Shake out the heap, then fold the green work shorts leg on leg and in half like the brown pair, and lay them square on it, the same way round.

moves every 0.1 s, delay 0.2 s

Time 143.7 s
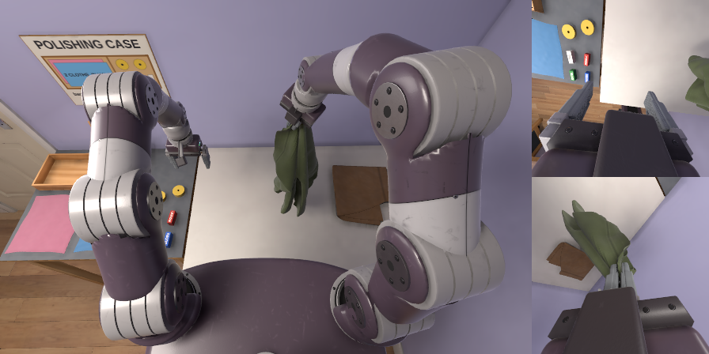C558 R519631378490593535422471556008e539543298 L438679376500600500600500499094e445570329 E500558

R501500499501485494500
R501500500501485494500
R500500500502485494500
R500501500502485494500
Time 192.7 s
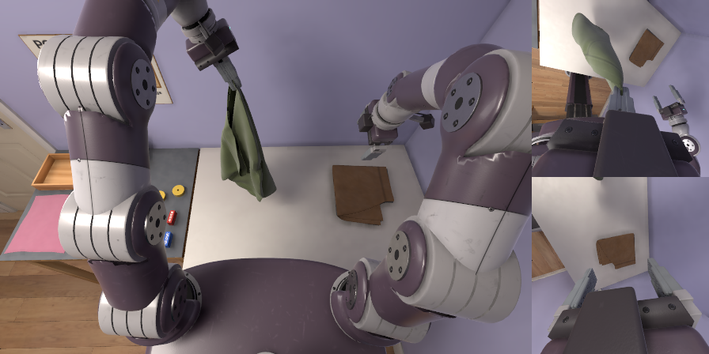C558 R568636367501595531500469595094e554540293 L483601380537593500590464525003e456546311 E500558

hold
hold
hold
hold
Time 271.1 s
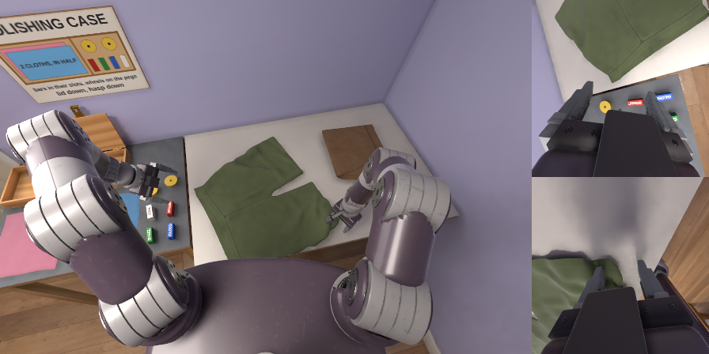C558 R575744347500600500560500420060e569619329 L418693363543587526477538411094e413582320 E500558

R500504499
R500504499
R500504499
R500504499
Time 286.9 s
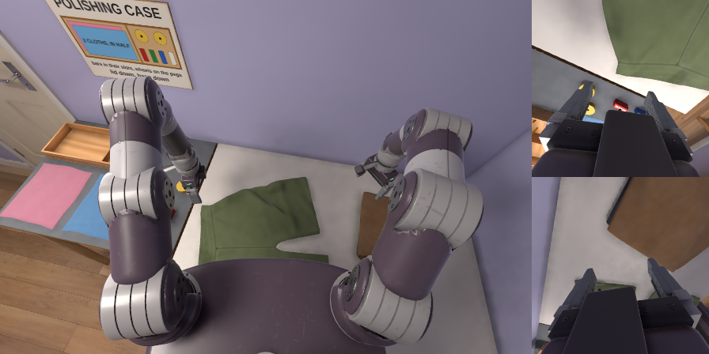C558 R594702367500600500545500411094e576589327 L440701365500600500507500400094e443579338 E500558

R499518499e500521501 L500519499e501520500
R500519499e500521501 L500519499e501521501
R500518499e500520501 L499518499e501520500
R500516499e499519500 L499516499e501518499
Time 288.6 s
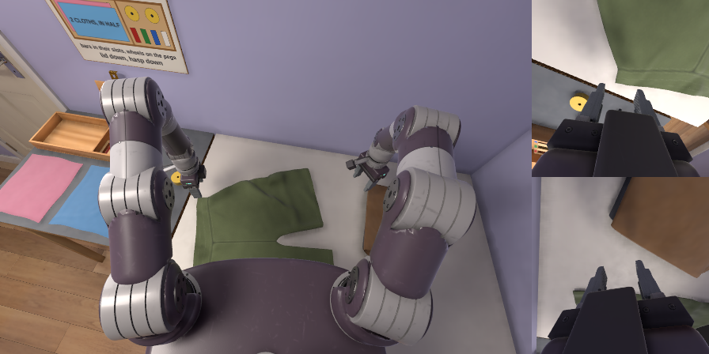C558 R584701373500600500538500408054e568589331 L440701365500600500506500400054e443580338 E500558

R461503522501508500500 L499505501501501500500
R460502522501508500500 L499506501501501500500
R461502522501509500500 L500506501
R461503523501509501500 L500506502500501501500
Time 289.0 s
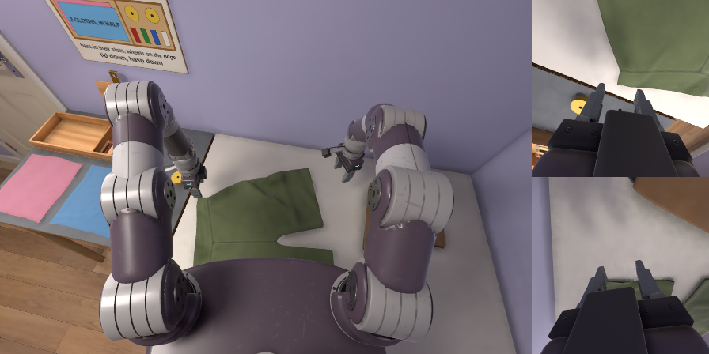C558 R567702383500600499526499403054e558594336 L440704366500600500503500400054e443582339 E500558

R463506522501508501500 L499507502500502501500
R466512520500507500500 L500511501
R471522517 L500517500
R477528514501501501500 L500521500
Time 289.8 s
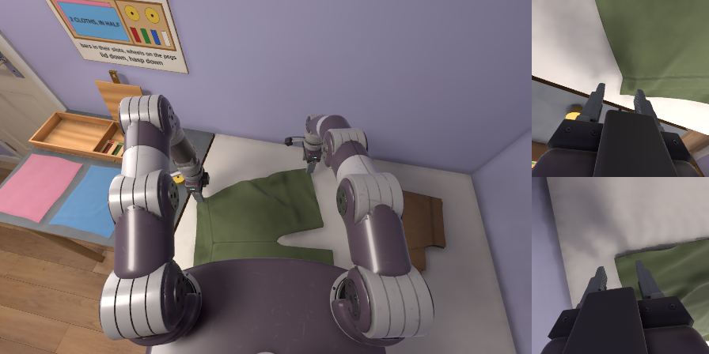C558 R542715398500600499511499401054e544618341 L439716367499600500501500400054e443593342 E500558

hold
hold
hold
hold
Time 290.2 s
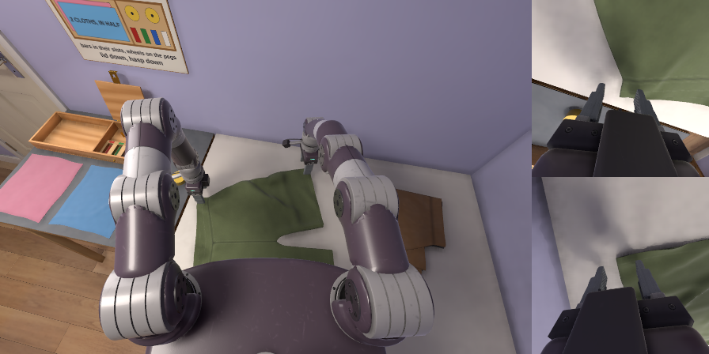C558 R541717399500600500511500401054e544619341 L439717367499600500501500400054e443594342 E500558

L501499500
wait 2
R500501498 L501500498
R499502498 L502501497
R499503498 L504503496
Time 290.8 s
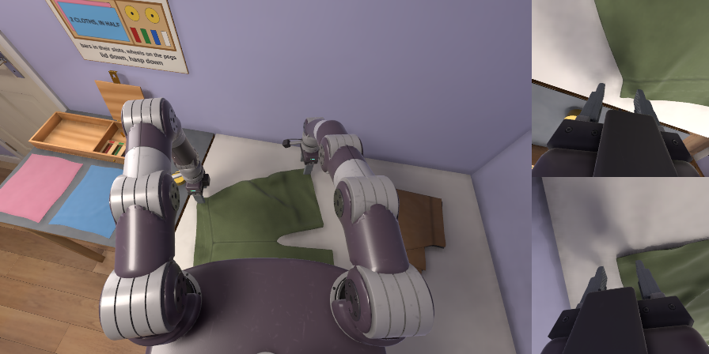C558 R541717399500600500511500401054e544619341 L440717368499600500501500400054e443594342 E500558

R499504497 L504505495500500499500
R499506497 L503507496
R499507497 L501507498
R500506498 L501505499
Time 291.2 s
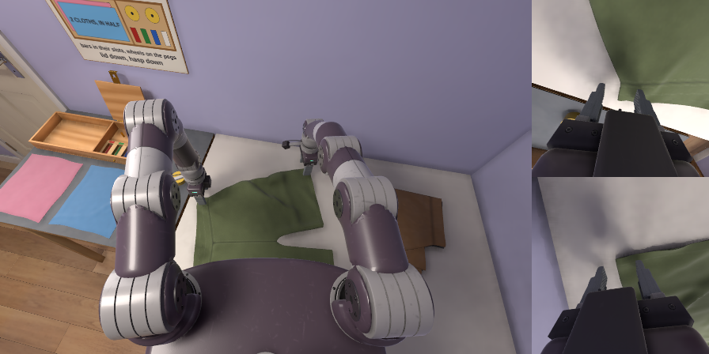C558 R541719398500600500511500401054e544621341 L441719366500600500501500400054e444596343 E500558

R500504499 L501503499501500500500
L500502499
hold
hold
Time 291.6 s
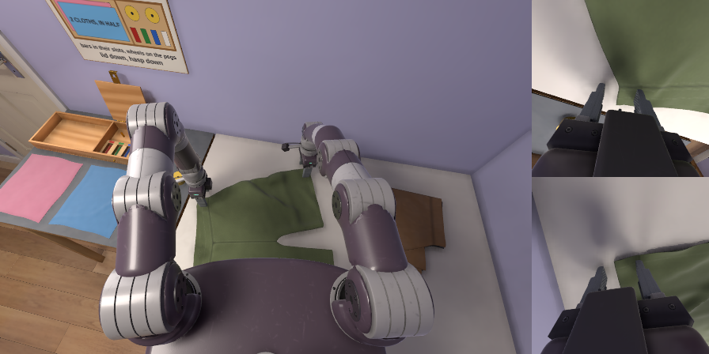C558 R541722398500600500511500401054e544624341 L441721366500600500501500400054e444597343 E500558

hold
hold
hold
R500498499
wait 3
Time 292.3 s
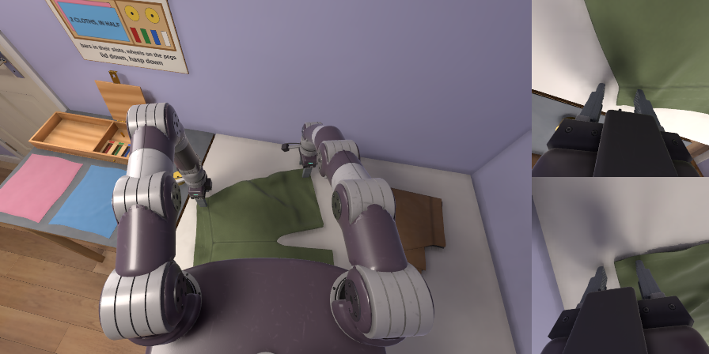C558 R540722398500600500511500401054e544624341 L441721366500600500501500400054e444597343 E500558

R500500499
R500501499 L500501499
R500502498
R500503498 L500501499
R500504499
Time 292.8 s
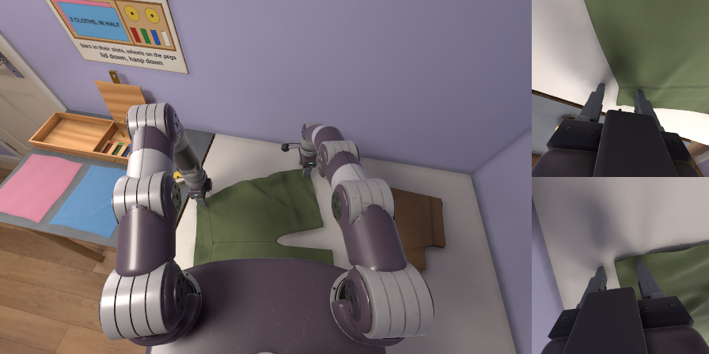C558 R540722398500600500511500401054e543625341 L441722366500600500501500400054e443598343 E500558

hold
L500502499
R500503498
hold
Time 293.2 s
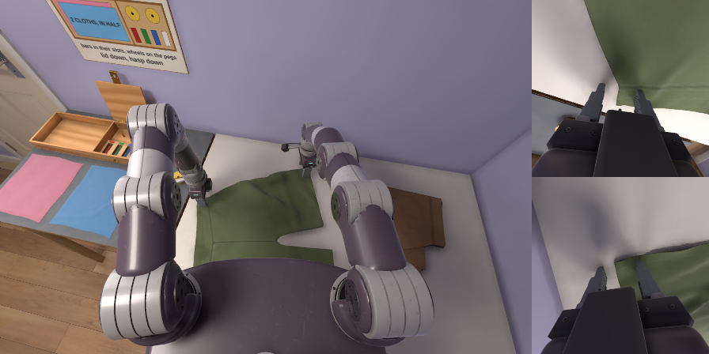C558 R540722399500600500511500401054e544626341 L441722367500600500501500400054e444598344 E500558

hold
R500503498501500500493 L500502498500500500493
R500503496 L500502497
R500503496501500500493 L500502496501500500490
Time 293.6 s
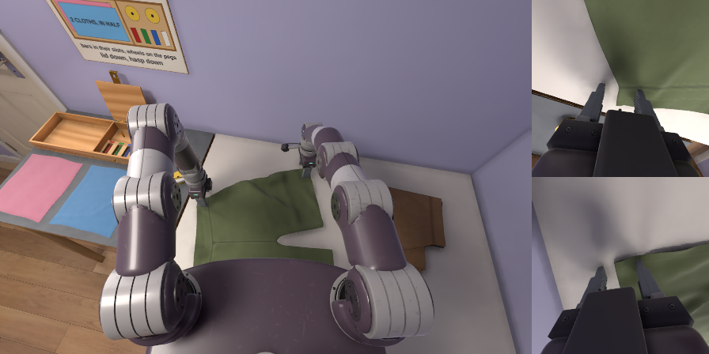C558 R540722398500600500511500401047e543625341 L441722366500600500502500400050e444598344 E500558

R500503495 L501502496
R500503495500500500493 L501502496500501500494
R500503494 L500502494
R501503494500500500494 L500502495501500500493
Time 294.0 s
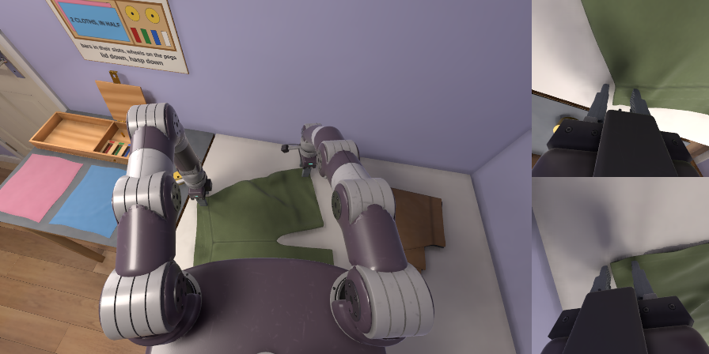C558 R541722397500600500511500401033e543623341 L441722365500600500501500400034e444598344 E500558

R501503493 L500501494
R501503494500500500493 L500502495500500500493
R501503494 L500502495
R500503495500500500493 L501501496500500500493
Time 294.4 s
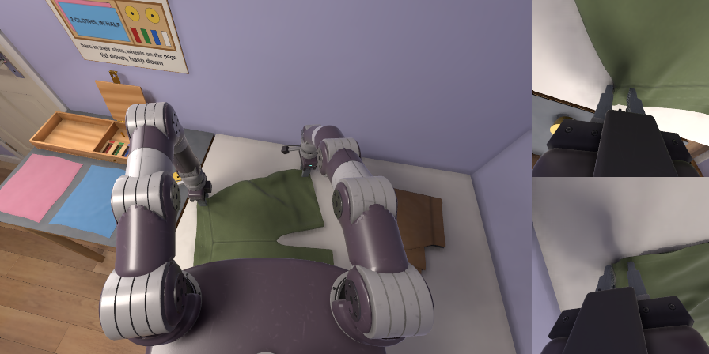C558 R541722396501600500511500401021e543622341 L441722363500600500501500400021e443597343 E500558

R501503493 L501502495
R501503494500500501495 L500502496500500500494
R501503493 L500501495
R501503494500500500500 L500502496500500500495
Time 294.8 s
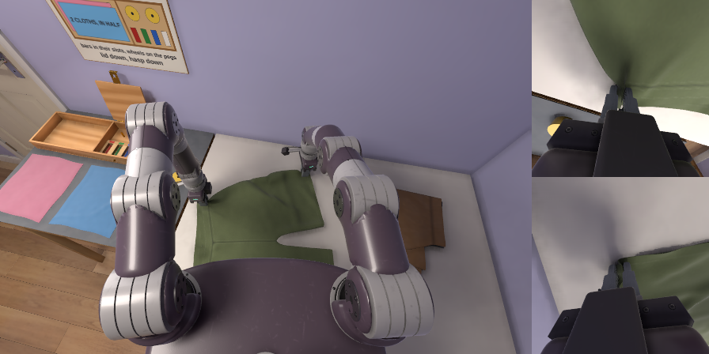C558 R541722394500600500511500401009e544619341 L441722362500600500501500400007e443597343 E500558

L500502496
R500503496
hold
L501502497500500500500
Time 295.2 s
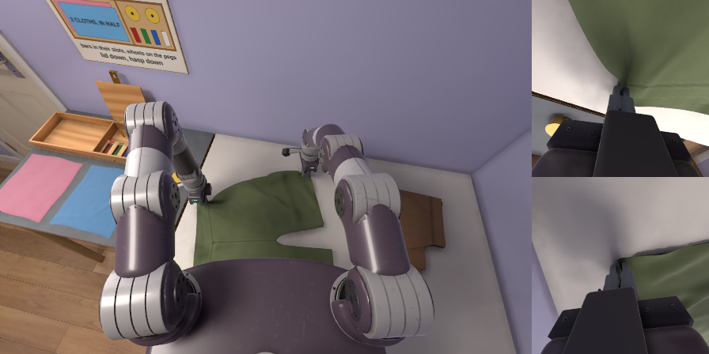C558 R541722393500600501511501401009e544618341 L441722361500600500501500400004e443596343 E500558

hold
hold
L500502498
hold
hold
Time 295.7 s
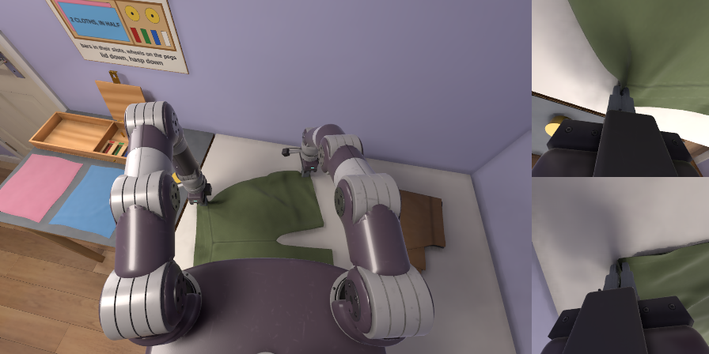C558 R541722393500600501511501401009e544618341 L441722361500600501501501400004e443596343 E500558

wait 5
R500504497
hold
R500503496
hold
R500503497
hold
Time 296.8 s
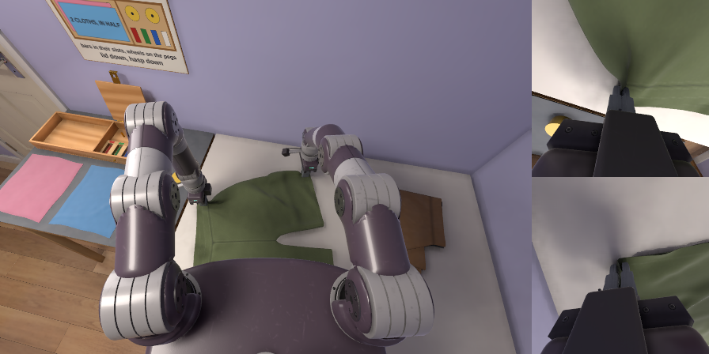C558 R541722393500600501511501401009e543618341 L441722361500600501501501400004e443596343 E500558

hold
hold
hold
hold
hold
hold
hold
hold
hold
hold
R500504497
hold
R500503497
L500503498
hold
L500502498
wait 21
R501496495 L500498497
R501488493 L500494496
R501477493500500500495 L500489495
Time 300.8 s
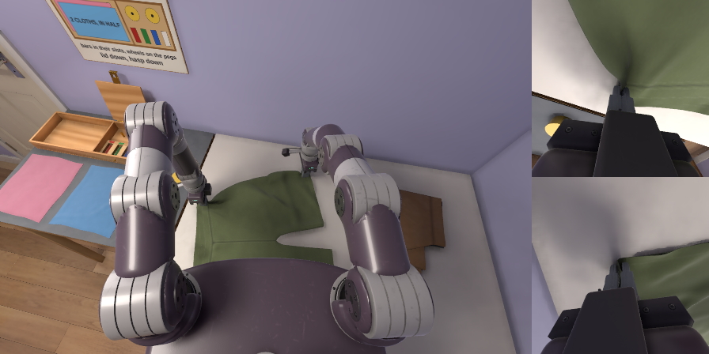C558 R541722393500600500511500401008e544617341 L441722361500600500501500400004e443596343 E500558

R502468491 L500484495
R502465489499500500500 L500482494
R502466488 L501482494
R502468487 L501484494499500501500
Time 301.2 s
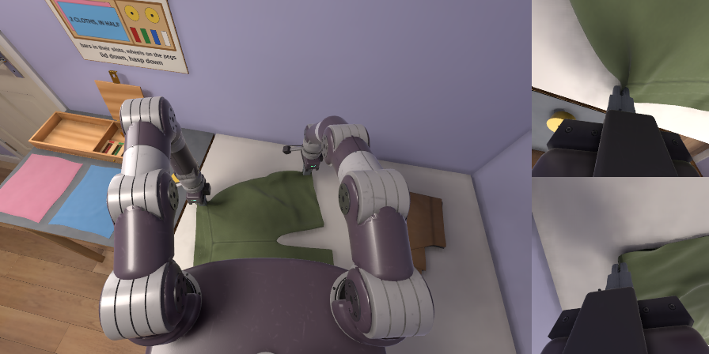C558 R542712390500600501511501401003e544603339 L441717359500600500501500400004e443590341 E500558

R503469484499501500500 L500485492
R503469481 L500485491500501500500
R503470480499502500500 L500485490
R503471479 L500485489
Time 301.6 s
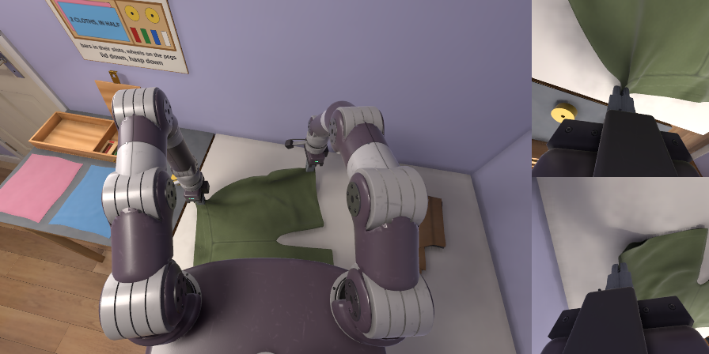C558 R542698384500600500510500401003e544588334 L441710356500600500501500400004e443583339 E500558

R503471479499502500500 L501486489
R503472479 L501486490499501500500
R503473478499501500500 L500486490
R503475475499502500500 L500488488
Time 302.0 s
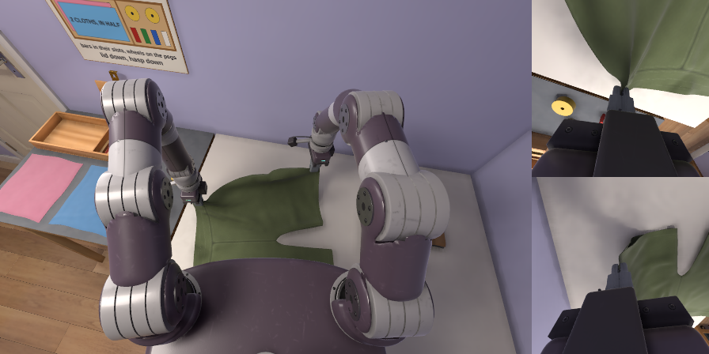C558 R543686376500600500508500400003e545575328 L441704352500600500500500400004e444577337 E500558

R502478472 L501490487
R502481471499502500500 L501490487
R502483469499503500500 L500491487
R503483468 L500492486
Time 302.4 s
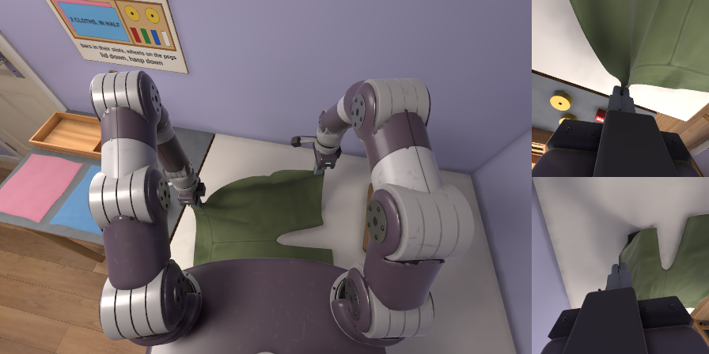C558 R544676365500600500506500400003e546564319 L442699348500600500499500400004e444572334 E500558

R503483468499502500500 L501492485
R502484469499503500500 L501491486
R502484470 L501491487
R502487475500502500500 L500493489
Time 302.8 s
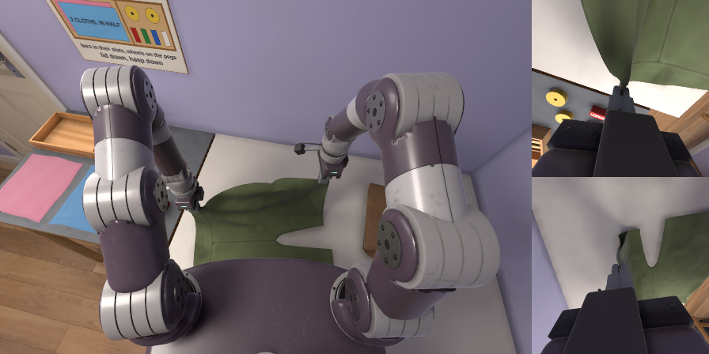C558 R545669352500600500502500400003e546555308 L442695342500600500499500400004e443568332 E500558

R501490481 L500496491
R500495490 L500498496
R500498497499500500500
L500499499
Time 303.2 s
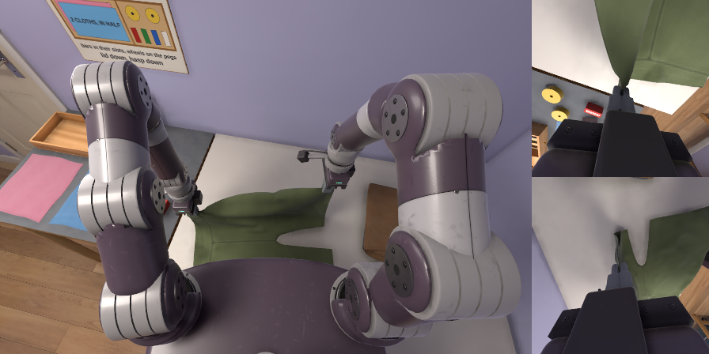C558 R545664344500600500500500400003e547550301 L442693338500600500499500400004e443566330 E500558

R501499499
hold
hold
hold
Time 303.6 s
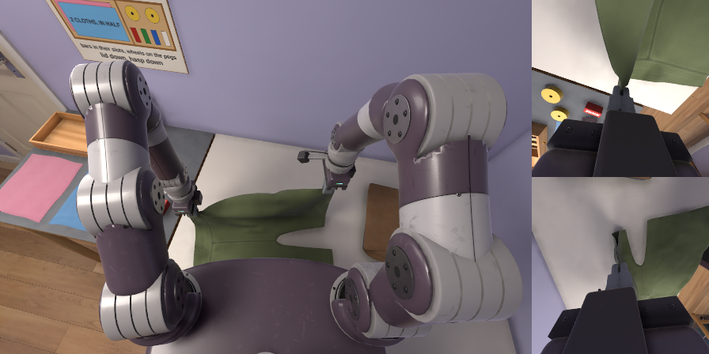C558 R545664343500600499500499400003e547550301 L442693338500600499499499400004e443566330 E500558

hold
L500499499
hold
R500499498
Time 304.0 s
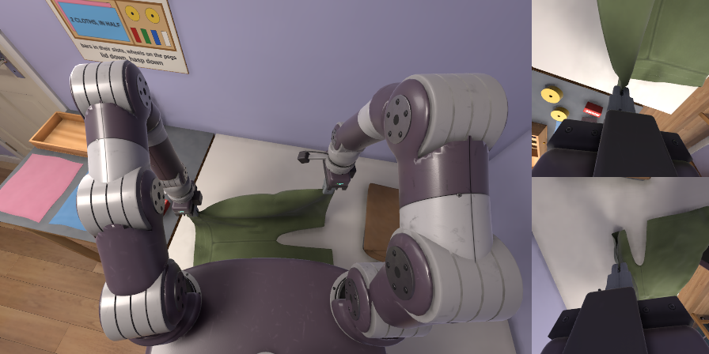C558 R545664343500600499500499400003e547550301 L442693338500600499499499400004e443566330 E500558

hold
hold
hold
hold
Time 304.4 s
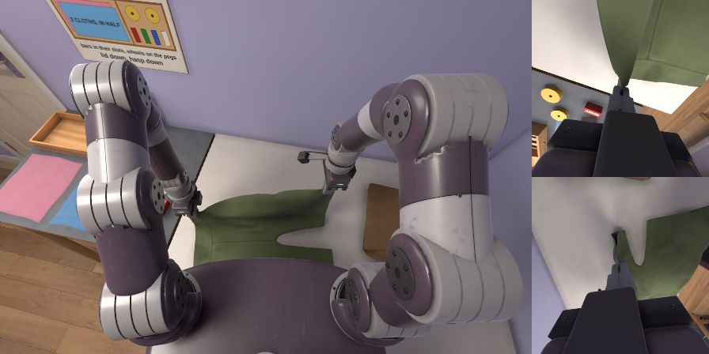C558 R545664343500600499500499400003e547550301 L442693338500600499499499400004e443566330 E500558

hold
B495500500
B482500500
B466500500
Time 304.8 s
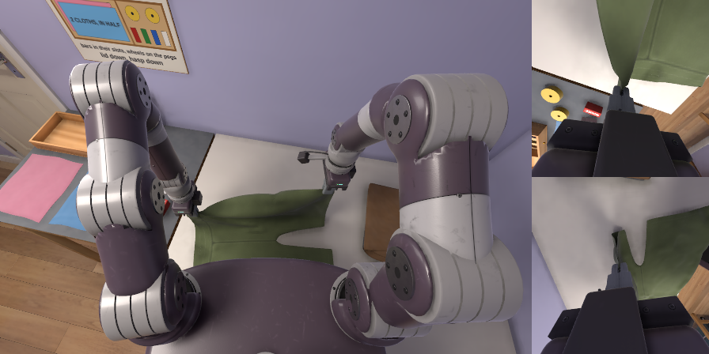C558 R545664343500600499500499400003e547550300 L442693338500600499499499400004e443566329 E500558

B454500500
B450500500
B454500500
B463500500
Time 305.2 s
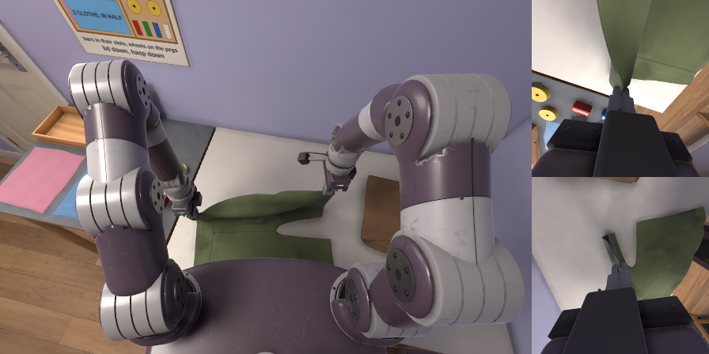C558 R545664342500600500500500400003e547550297 L442693337500600500499500400004e443565326 E500558

B479500500
hold
hold
hold
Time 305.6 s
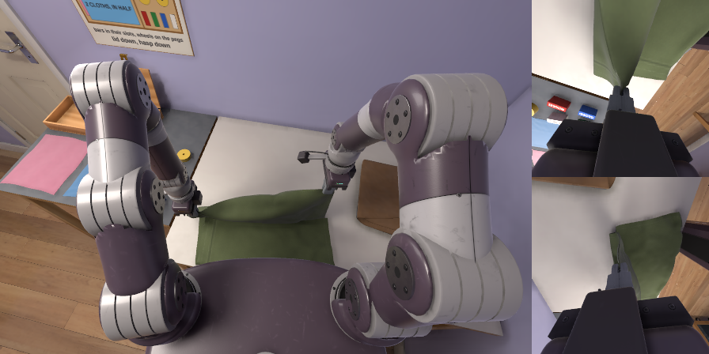C558 R545664344500600500500500400003e547550304 L442692339500600500499500400004e443566333 E500558

hold
hold
hold
hold
